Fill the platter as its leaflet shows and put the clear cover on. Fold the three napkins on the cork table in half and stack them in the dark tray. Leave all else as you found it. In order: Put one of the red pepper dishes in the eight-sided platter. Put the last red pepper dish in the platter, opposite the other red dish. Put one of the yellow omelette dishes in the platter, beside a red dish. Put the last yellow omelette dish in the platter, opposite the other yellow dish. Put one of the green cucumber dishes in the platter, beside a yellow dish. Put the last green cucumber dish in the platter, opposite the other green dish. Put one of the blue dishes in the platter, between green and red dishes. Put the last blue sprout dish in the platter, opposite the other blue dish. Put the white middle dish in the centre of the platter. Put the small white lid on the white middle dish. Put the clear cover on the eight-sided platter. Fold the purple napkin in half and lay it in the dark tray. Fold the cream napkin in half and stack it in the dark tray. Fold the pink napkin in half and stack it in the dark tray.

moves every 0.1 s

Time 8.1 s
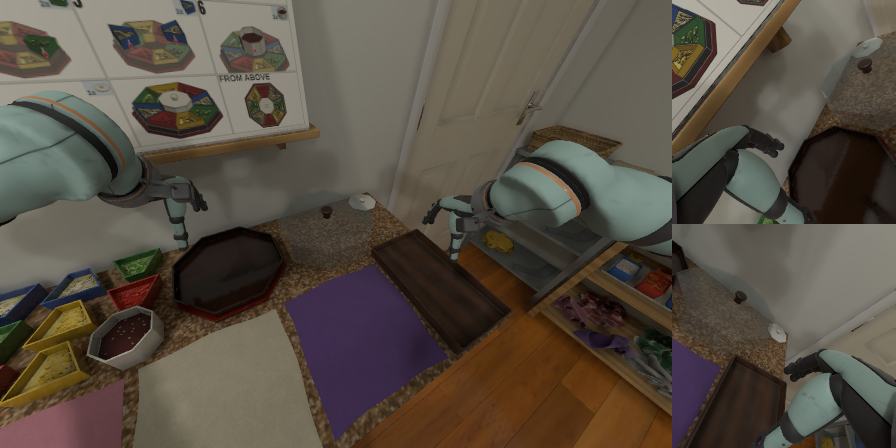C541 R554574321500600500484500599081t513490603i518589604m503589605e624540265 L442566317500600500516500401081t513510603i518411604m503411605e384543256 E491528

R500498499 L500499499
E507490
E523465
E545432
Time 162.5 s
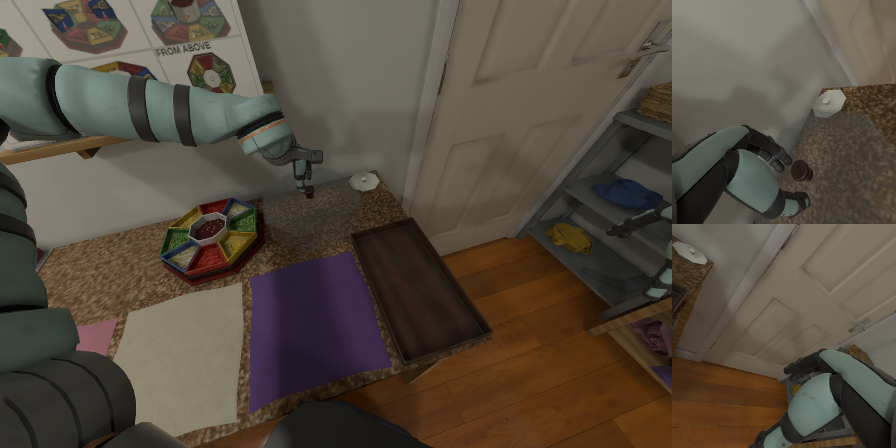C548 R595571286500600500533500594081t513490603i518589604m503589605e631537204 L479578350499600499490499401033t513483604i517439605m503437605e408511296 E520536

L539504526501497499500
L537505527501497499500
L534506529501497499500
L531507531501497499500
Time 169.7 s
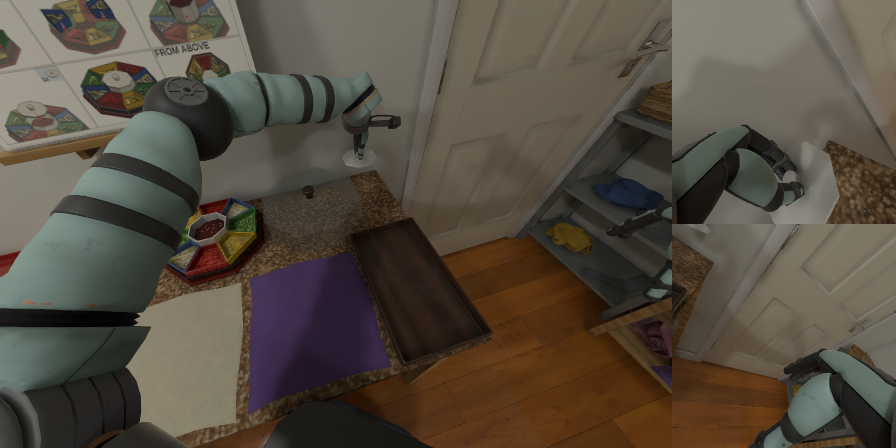C548 R595571286500600500533500594081t513490603i518589604m503589605e630537203 L509584383499600501501501400012t513474604i517450605m504449605e454525312 E520536

L466493471
L464496470
L465497469
L466497470
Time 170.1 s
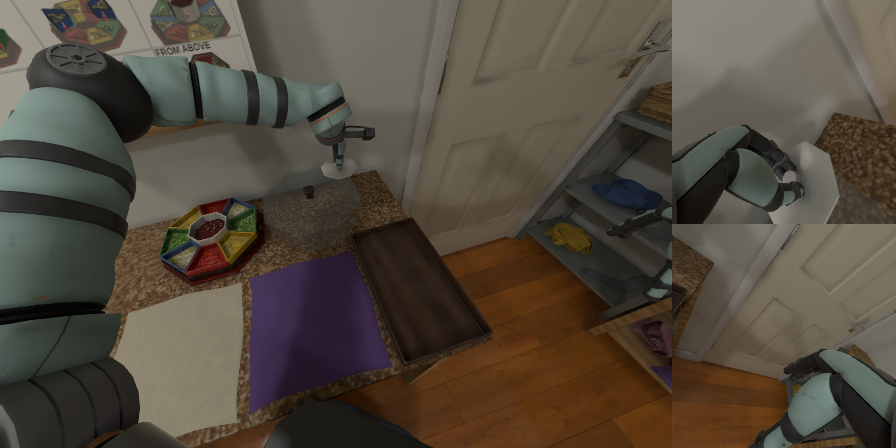C548 R595571286500600500533500594081t513490603i518589604m503589605e630537203 L494583370500600501501501400012t513474604i517450605m504449605e436516309 E520536

L466496470
L465496470
L465497471
L464498473
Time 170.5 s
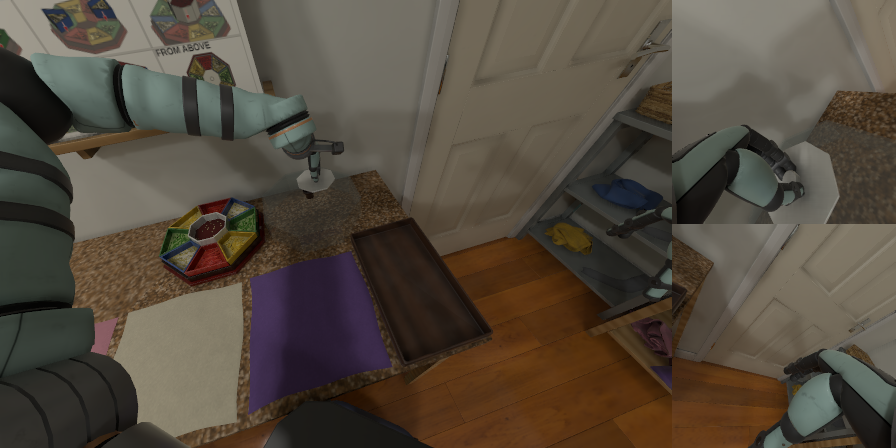C548 R595571286500600500533500594081t513490603i518589604m503589605e631537203 L480582358500600501501501400012t513474604i517450605m504449605e418512303 E520536

L461498476
L460498479
L459500482
L458500485
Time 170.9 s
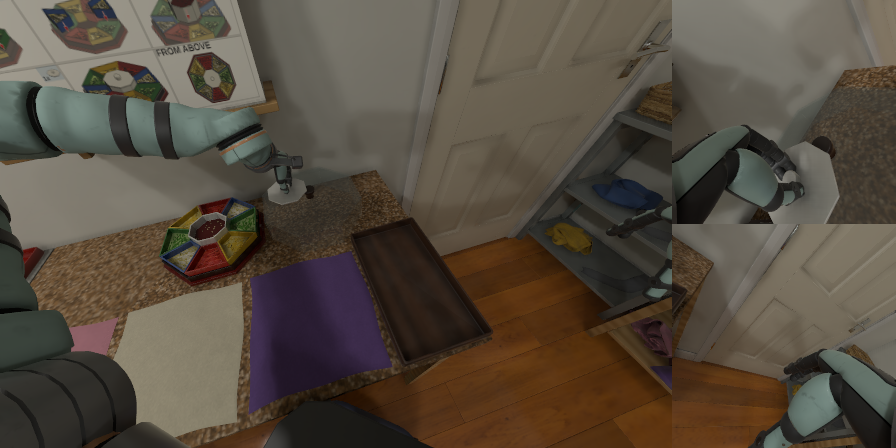C548 R595571286500600500533500594081t513490603i518589604m503589605e631537203 L462582350500600501501501400012t513474604i517450605m504449605e401514293 E520536

L456501487
L456501488
L457502488499499500500
L457501488
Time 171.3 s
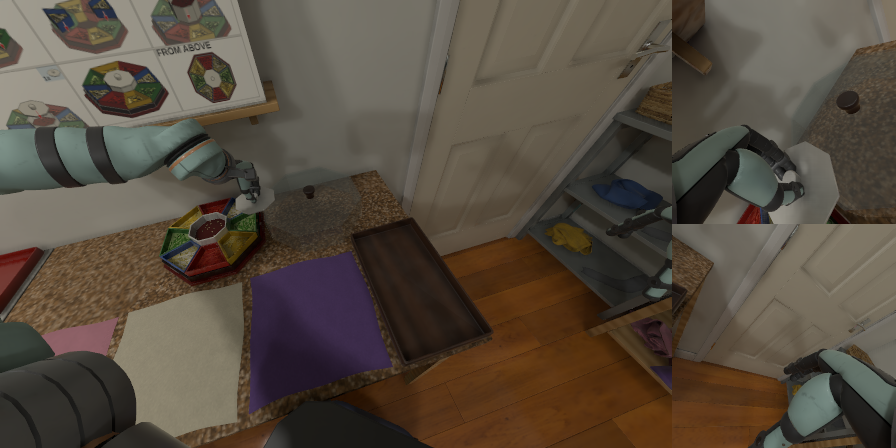C548 R595571286500600500533500594081t513490603i518589604m503589605e631537203 L443583344500600500501500400012t513474604i517450605m504449605e386520279 E520536

L457501488
L458501488
L460501489
L462502490
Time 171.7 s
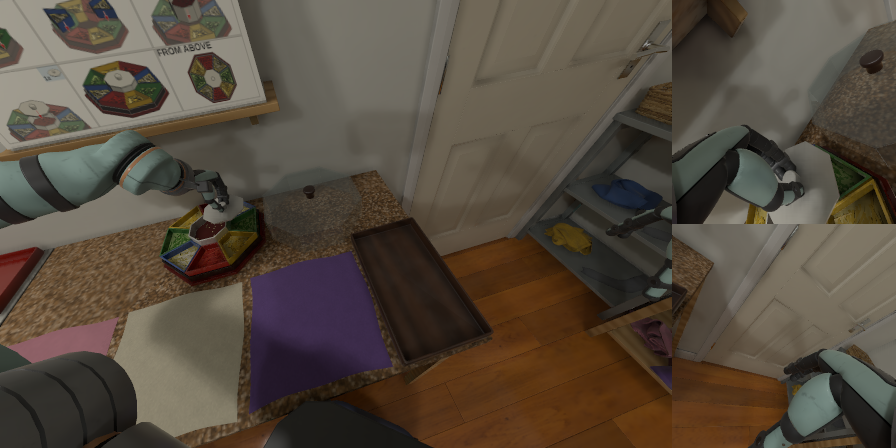C548 R595571286500600500533500594081t513490603i518589604m503589605e631537204 L427584340500600500501500400012t513474604i517450605m504449605e376529263 E520536

L469505493500500501500
L477509495
L483510496
L486510497
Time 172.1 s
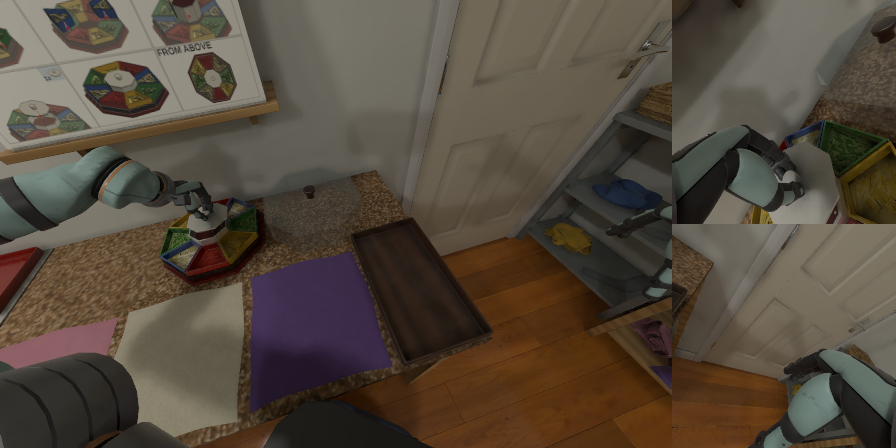C548 R595571286500600500533500594081t513490603i518589604m503589605e631537204 L415589338500600500501500400012t513474604i517450605m504449605e373532255 E520536

L489508498
L491506498500501501500
L494504498
L497501498
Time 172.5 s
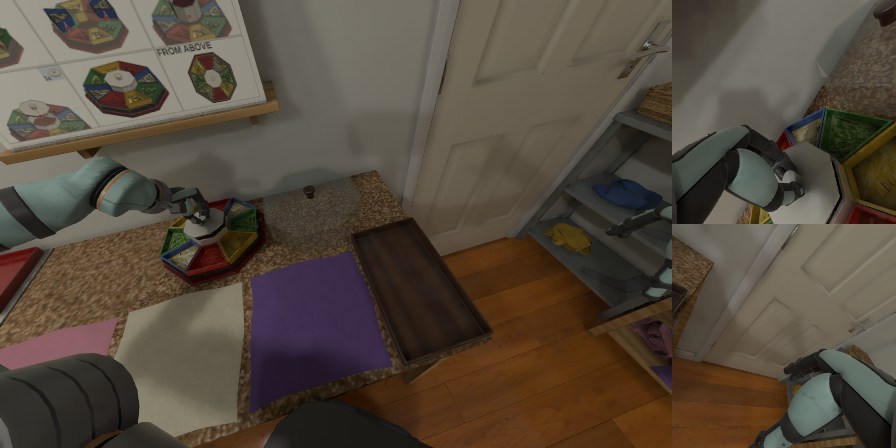C548 R595571286500600500533500594081t513490603i518589604m503589605e631537204 L412592338499600500500500400012t513474604i517450605m504449605e372533253 E520536

L498499499
hold
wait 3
L501498499
L502498499
